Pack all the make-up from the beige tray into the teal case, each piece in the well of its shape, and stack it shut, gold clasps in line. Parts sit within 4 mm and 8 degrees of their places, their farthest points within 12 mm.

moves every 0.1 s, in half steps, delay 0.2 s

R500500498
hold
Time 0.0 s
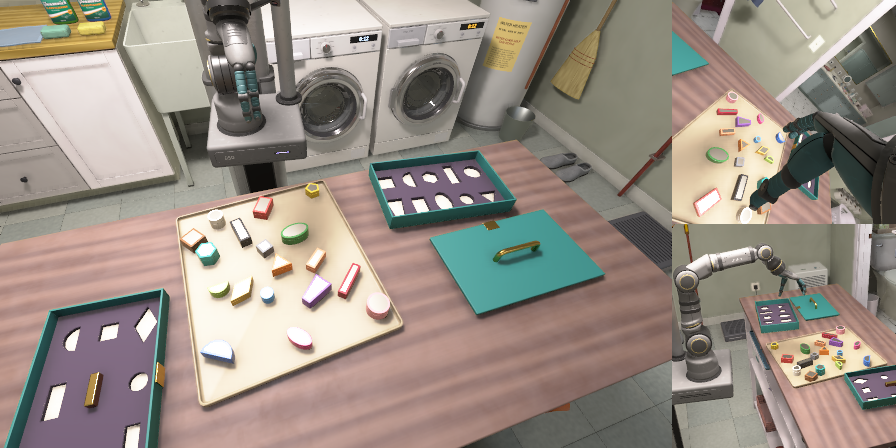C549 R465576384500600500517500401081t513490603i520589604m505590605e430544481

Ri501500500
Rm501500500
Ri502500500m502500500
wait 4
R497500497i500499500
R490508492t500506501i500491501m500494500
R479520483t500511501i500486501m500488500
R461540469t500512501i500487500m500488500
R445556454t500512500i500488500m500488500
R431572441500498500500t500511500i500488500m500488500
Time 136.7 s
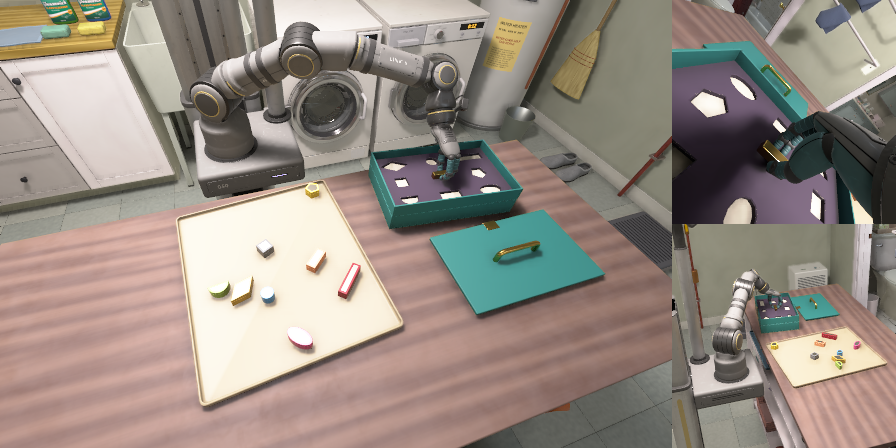C549 R569637409500600496518496402022t513522605i520556606m506556605e483578437

R498492499
R498480499
R484468494t500495500i500504500m499504500
R465460484500498500500t500492500i500507500m499508500
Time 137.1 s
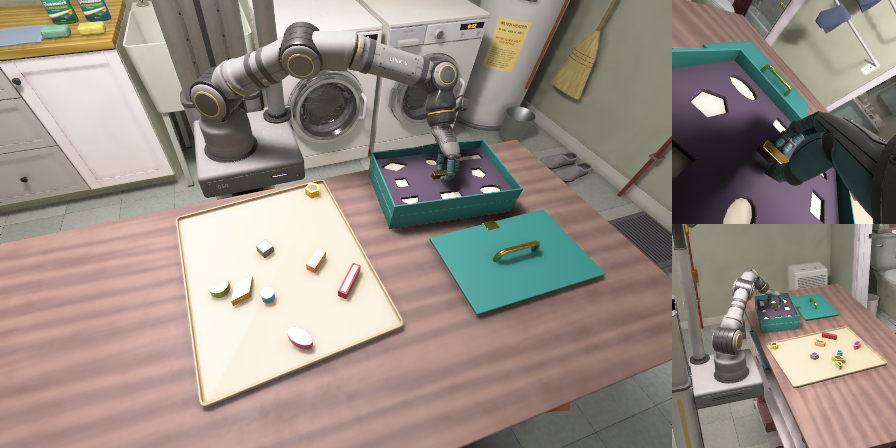C549 R569636409500600496518496402024t513521604i520558606m506558605e483577437

R437462471500492500500
R411466457500488500500m500504500
R390476447502484500500e399404474
R379484444502482501500
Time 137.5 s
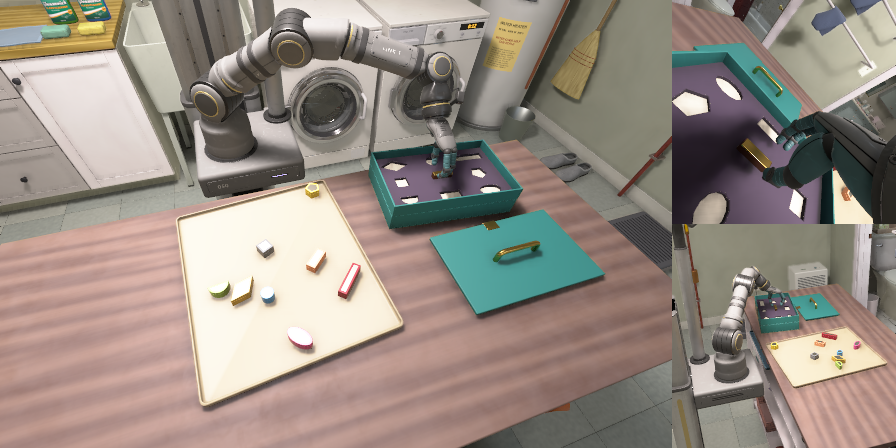C549 R559630404501600496523496403038t513514604i520564606m505565605e475567434

R374492443502480501500
R375496445502480501500
R374502443502482501500
R374504443502482501500
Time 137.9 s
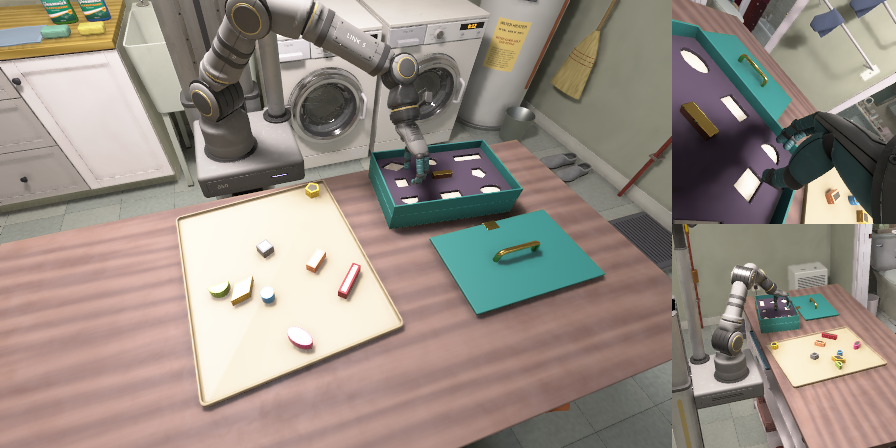C549 R538628395501600497534497406039t513514604i520565606m505565605e457553433

R374508443502482501500
R376508443502480501500
R376510443500480502500
R378512442500480502500
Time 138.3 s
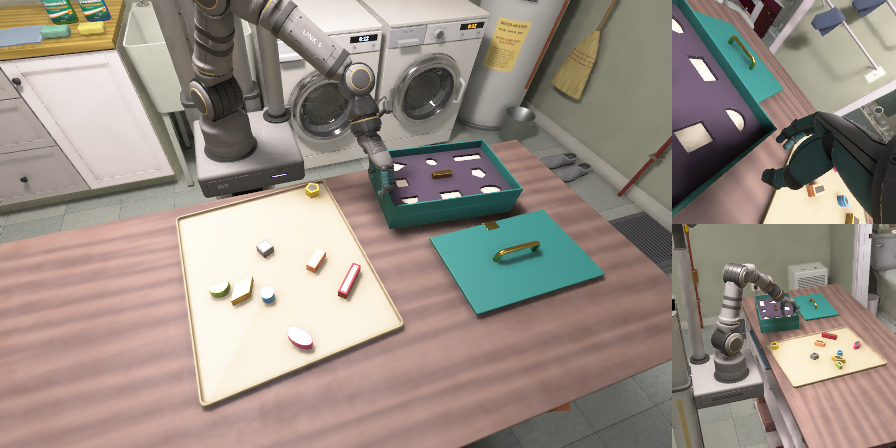C549 R518630386501600498544498410039t513514604i520565606m505565605e442546438

R378514442500480502500
R379516444502480501500
R381518445502482501500
R390518447500482500500
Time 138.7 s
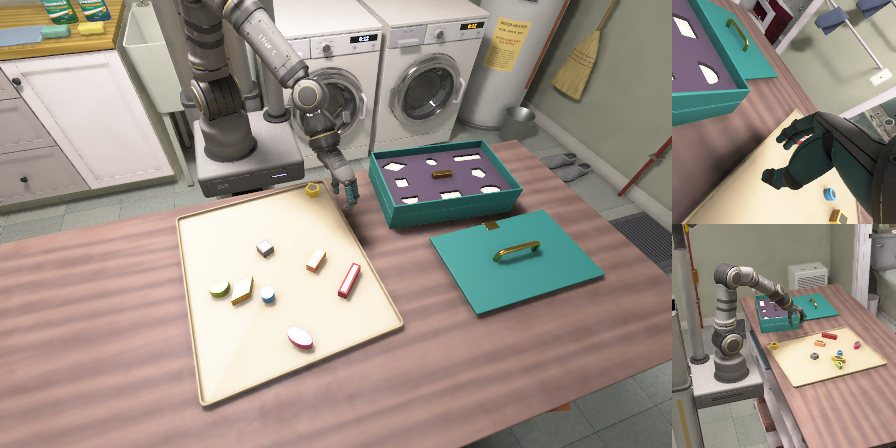C549 R500632378501600499553499415039t513514604i520565606m505565605e434544443

R397520450500484500500
R399522451500484502500
R397524452500482502500
R399526453500482502500
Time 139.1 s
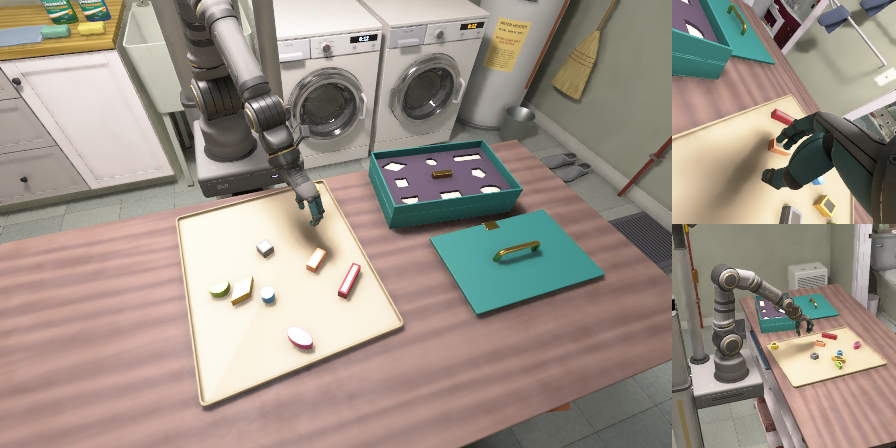C549 R481636369501600500561500421039t513514604i520565606m505565605e430544444

R404528454500482500500
R422526462500486500500
R439522470500488500500
R462514481
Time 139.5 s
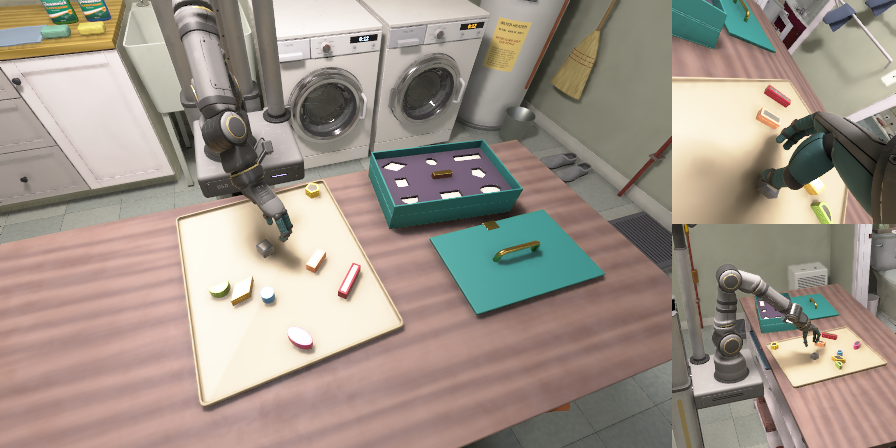C549 R467640363501600500567500426039t513514604i520565606m505565605e430545439

hold
hold
hold
hold
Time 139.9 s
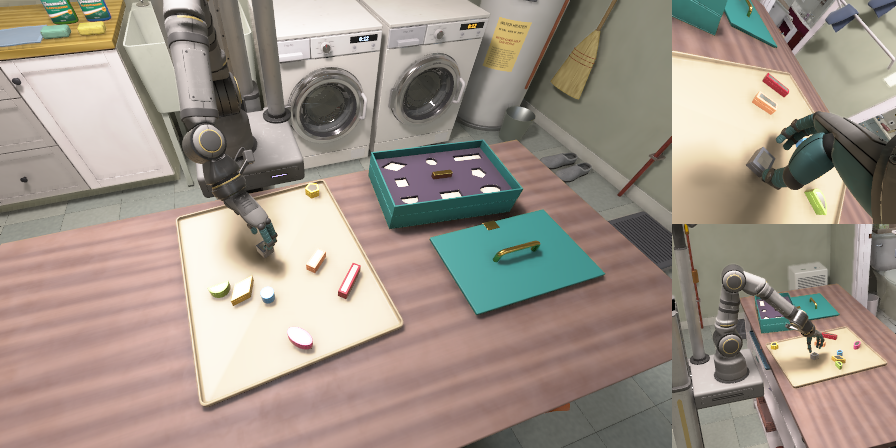C549 R462641361500600500570500428039t513514604i520565606m505565605e431545437

hold
hold
R502502500
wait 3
R500506500500502500500
R500516500500504500500
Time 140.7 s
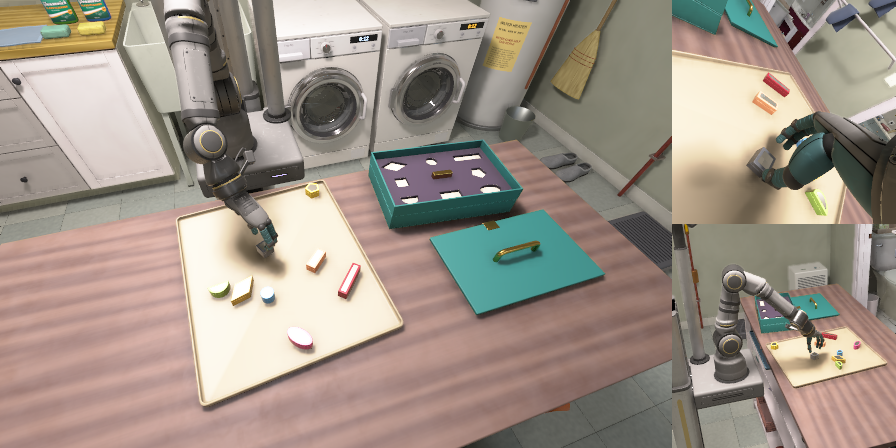C549 R463642361500600500570500428039t513514604i520565606m505565605e431545436

R500528500
R500536500t500504500i500495500m500497500
R500534498t500506500i500493500m500495500
R500528500t500506500i500493500m500495500
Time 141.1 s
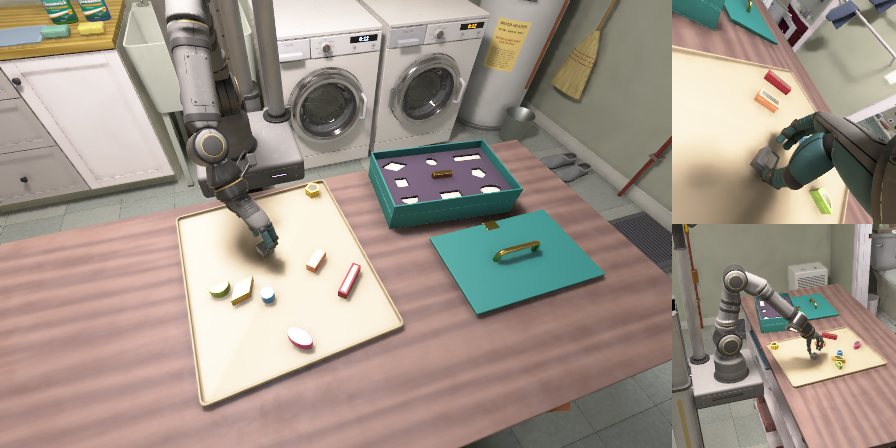C549 R463645361500600500568500427037t513514605i520564606m505565605e432546434

R500518498t500505500i499493500m500495500
Rt500504500i499493499m500495500
Rt500499500i500498499m500495500
Rm500497500
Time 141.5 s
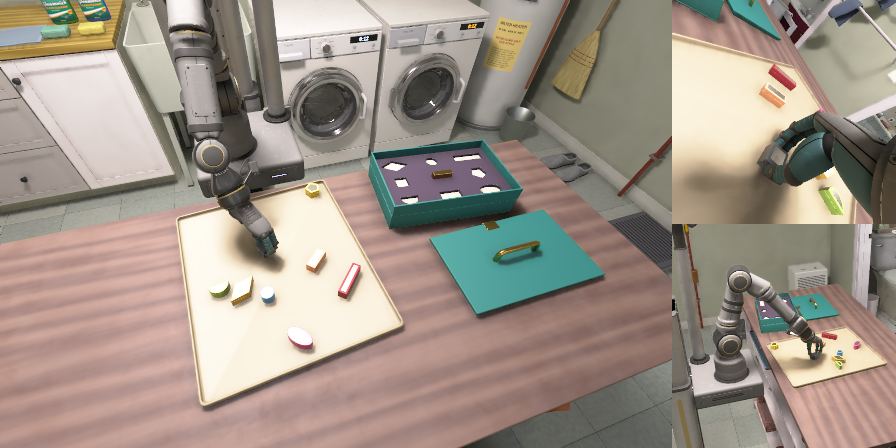C549 R463649361500600500568500427025t513519605i520556606m505558605e433546431

Rt501507499i500495499m500499499
Rt501514497i499493499m500498498
Rt501517496i499492498m500496498
Rm500495498
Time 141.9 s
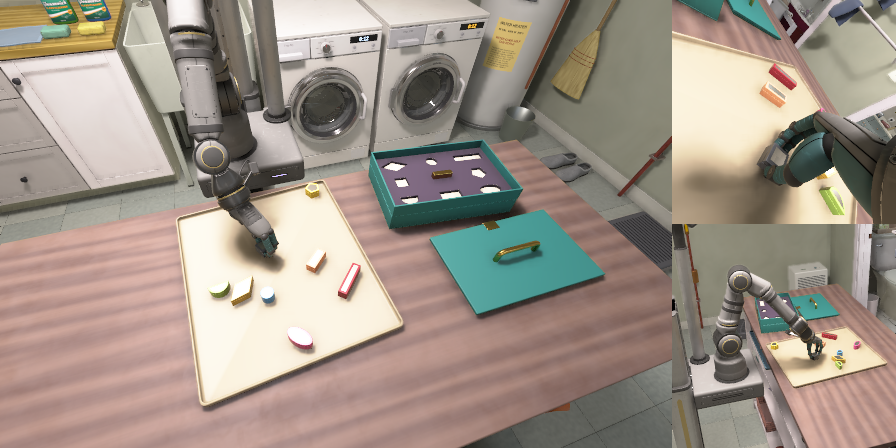C549 R463649361500600500568500427024t512519605i521555606m505557605e433546431

R505498503t502515496i498491497m500494498
R515492509i498491498
R534484518500494500500
R555474529500488500500
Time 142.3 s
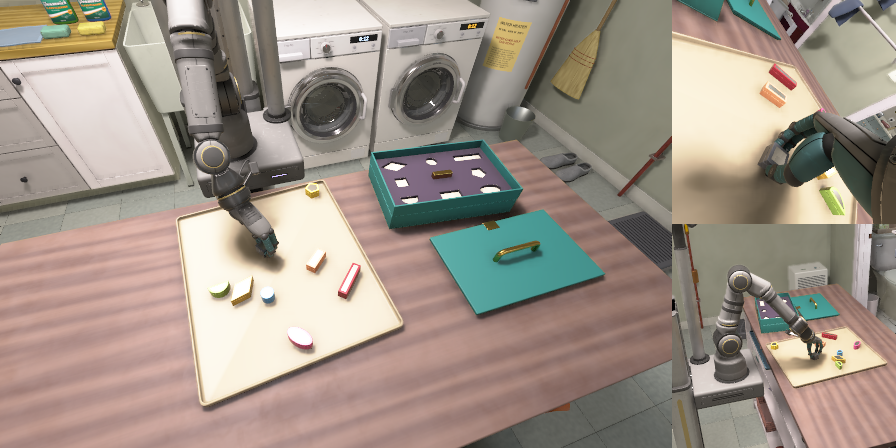C549 R463649361500600500568500427023t512520604i520555606m506557605e433546432

R576464541500478500500
R591456549500470500500
R602454555500464500500
R605454556500462500500
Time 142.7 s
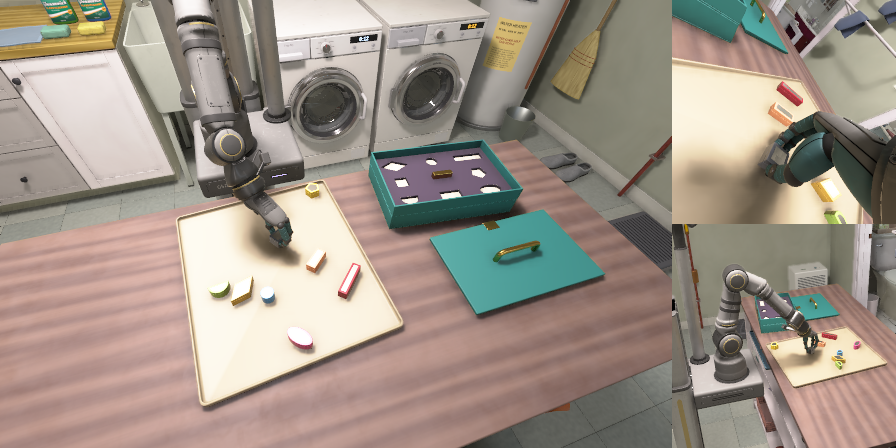C549 R474644367500600500575500434023t512520604i520555606m506557605e432545437

R607454557502460500500
R607454557502460500500
R610456559502458500500
R610458561500458498500
